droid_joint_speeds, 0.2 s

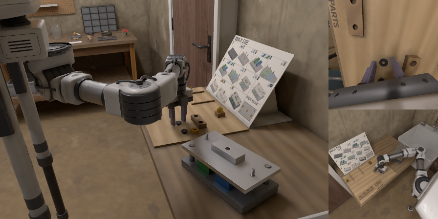R joints 63 92 -91 124 91 -88 -43, 641 -7 28, 1 0 -100, 97 24 1, 40. Torso joints 612. Base. Camera 305 -868 519, 28 86 -43, 94 -33 -5

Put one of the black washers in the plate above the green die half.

[0.00, 0.00, 0.00, 0.00, 0.00, 0.00, 0.00, 1.00, 0.000, 0.000, 0.000, 0.00]
